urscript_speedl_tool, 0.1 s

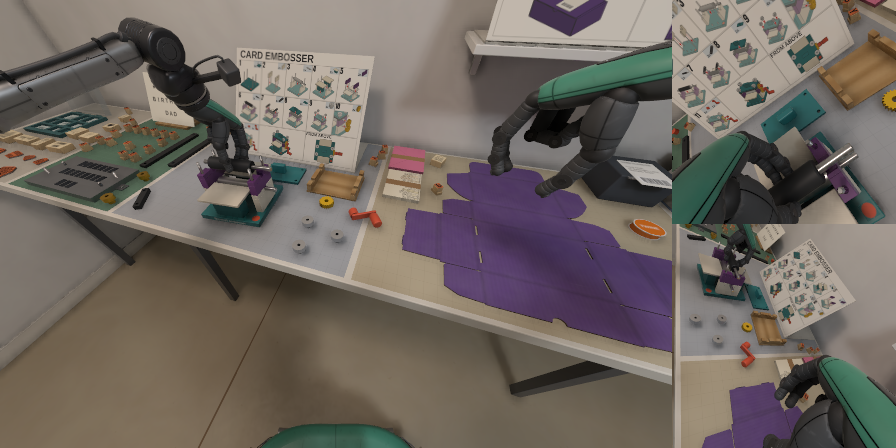R 227 154 231, 0 100 0, -49 0 87, 36, tips 15 21 124, 24 72 125, 6 72 125, -10 41 66, -21 39 60. L -228 269 442, -5 97 -26, -22 -26 -94, 21, tips 16 -31 124, 24 -66 125, 6 -66 125, -10 -43 56, -22 -41 51. Base. Head 0 32. Camera 387, 0 72 69, 100 0 0

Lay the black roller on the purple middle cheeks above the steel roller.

speedl(in_tool([0.000, 0.000, 0.000, 0.00, 0.00, 0.00]), a=5) # right
rq_move(158) # right
set_thumb([0.000, 0.000, 0.000]) # right
set_index([0.000, 0.000, 0.000]) # right
set_middle([0.000, 0.000, 0.000]) # right
set_ring([0.000, 0.000, 0.000]) # right
set_little([0.000, 0.000, 0.000]) # right
speedl(in_tool([0.000, -0.003, 0.024, 0.00, 0.00, 0.00]), a=5) # left
rq_move(240) # left
set_thumb([0.000, 0.000, 0.000]) # left
set_index([0.000, 0.000, 0.000]) # left
set_middle([0.000, 0.000, 0.000]) # left
set_ring([0.000, 0.000, 0.000]) # left
set_little([0.000, 0.000, 0.000]) # left
set_base([0.000, 0.000, 0.00])
set_head([0.00, 0.00])
